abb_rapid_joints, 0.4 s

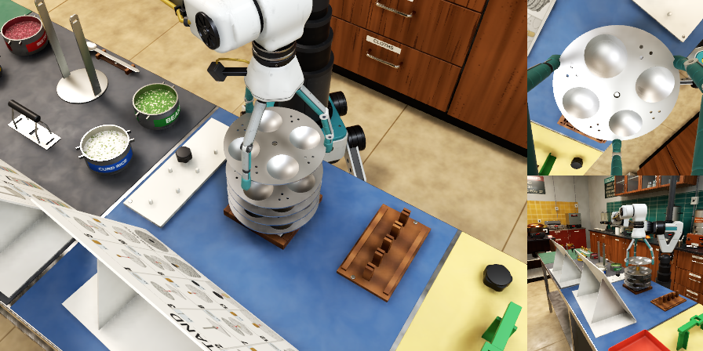R joints 113 46 -99 66 -80 99 67, 644 -303 178, -2 2 -100, -68 73 3, 162, tips 0 -85 200, 75 46 200, -75 47 200. Torso joints 284. Base. Camera 1222 -485 879, -59 17 -79, 28 96 0
MoveAbsJ [112.9,45.6,-98.6,65.8,-79.5,99.3,67.5], vmax, fine, tool0;
g_MoveTo 161.5;
Set_thumb [0.0,-85.4,200.2];
Set_index [74.7,46.4,199.6];
Set_middle [-74.7,46.7,199.8];
Set_torso [284.0];
Set_base [0.0,0.0,0.0];

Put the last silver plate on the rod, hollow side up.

MoveAbsJ [112.4,45.8,-98.6,66.2,-79.6,98.7,67.7], vmax, fine, tool0;
g_MoveTo 146.6;
Set_thumb [0.0,-51.4,204.2];
Set_index [22.6,18.4,202.7];
Set_middle [-23.5,18.6,203.4];
Set_base [0.0,-0.1,0.0];
